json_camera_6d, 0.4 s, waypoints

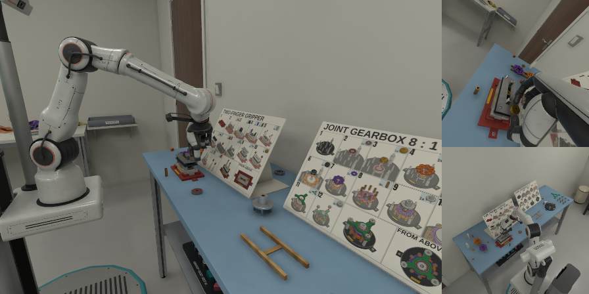R -110 52 1003, 1 96 29, -19 -29 94, 14, tips 20 39 155, 30 87 156, 9 63 99, -14 59 88, -31 58 79. Base. Camera 387, -1 -96 -26
{"arm": {"position": [-0.110, 0.052, 1.003], "rotation": [-0.982, 0.067, -0.175, -0.187, -0.286, 0.940], "gripper": 0.014, "thumb": [0.020, 0.039, 0.155], "index": [0.030, 0.087, 0.156], "middle": [0.009, 0.063, 0.099], "ring": [-0.014, 0.059, 0.088], "little": [-0.031, 0.058, 0.079]}, "base": [0.000, 0.000, 0.000]}

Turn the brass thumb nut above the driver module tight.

{"arm": {"position": [-0.110, 0.053, 1.003], "rotation": [-0.982, 0.068, -0.175, -0.187, -0.285, 0.940], "gripper": 0.000, "thumb": [0.012, 0.051, 0.154], "index": [0.037, 0.077, 0.155], "middle": [0.009, 0.063, 0.099], "ring": [-0.014, 0.059, 0.088], "little": [-0.031, 0.058, 0.079]}, "base": [0.000, 0.000, 0.000]}
